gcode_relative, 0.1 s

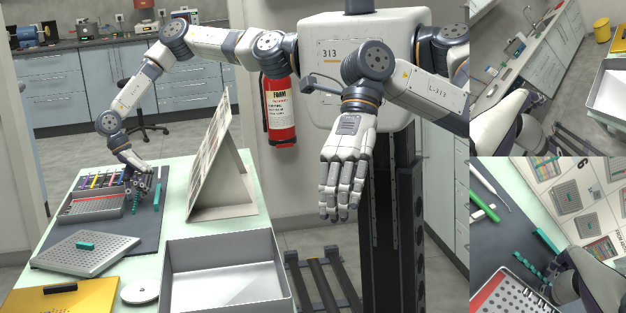R 250 -616 27, 36 -8 -93, -54 79 -28, 4, tips 15 32 124, 16 60 125, 6 44 74, -10 40 66, -22 39 60. L 614 166 248, 0 0 -100, -100 0 0, 96, tips 15 12 123, 21 -106 124, 4 -106 125, -13 -107 122, -28 -104 102. Base. Camera 1487 538 631, -80 -52 -30, -51 85 -11

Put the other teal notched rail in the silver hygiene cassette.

T1 G91 G1 X0.0 Y0.0 Z0.0 A0.0 B0.0 C0.0 S0.6
T1 M100 (thumb) 0.5 5.1 -0.1
T1 M100 (index) 1.4 -4.9 -0.3
